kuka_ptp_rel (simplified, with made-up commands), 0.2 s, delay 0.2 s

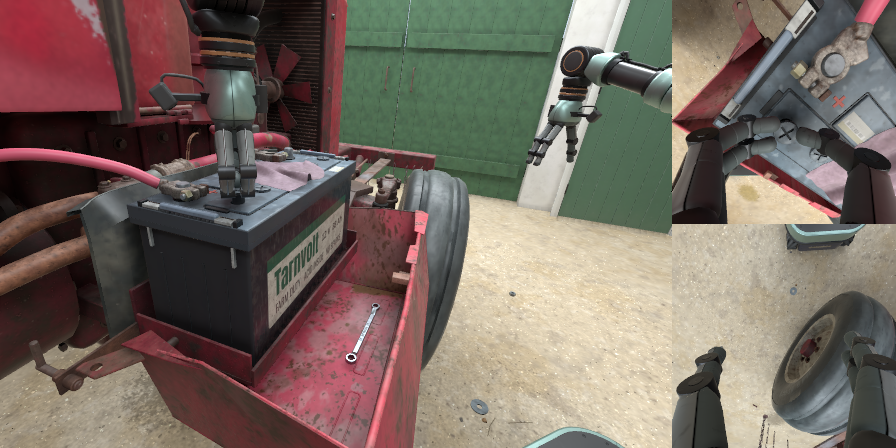R joints 24 0 81 0 -105 -90, 543 -237 843, 0 0 -100, 0 100 0, 126, tips 0 -75 146, 12 74 147, -12 74 147. L joints -9 67 79 69 -77 165, 377 616 863, 0 0 -100, 100 -8 0, 17, tips 0 20 130, 12 -12 131, -12 -15 130. Torso joints 755. Camera -60 674 1010, 83 -39 -40, -40 -92 6

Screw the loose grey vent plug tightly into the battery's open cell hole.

R: PTP_REL {A1 -0.07, A2 0.06, A3 0.13, A4 0.08, A5 -0.04, A6 0.00}
L: PTP_REL {A1 -0.73, A2 1.24, A3 0.70, A4 1.20, A5 0.28, A6 0.55}
L: GRIP(1.9)
